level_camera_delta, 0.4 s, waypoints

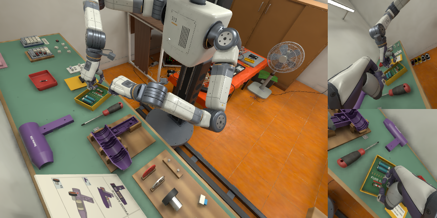R -251 542 622, 18 95 26, -54 31 -78, 4, tips 17 33 106, 18 61 108, 6 43 74, -10 40 65, -21 40 58. L -126 465 498, -41 87 28, 72 50 -49, 0, tips 21 -44 81, 18 -48 124, 6 -44 74, -10 -41 66, -22 -39 60. Base. Camera 1399, 11 73 68, 99 -14 0

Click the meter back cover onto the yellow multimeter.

R500479500500500500501t500500500i500500500m500500500r500500501l500500502 L500500500t500500500i500500500m500501500r500501501l500500501 B500500500
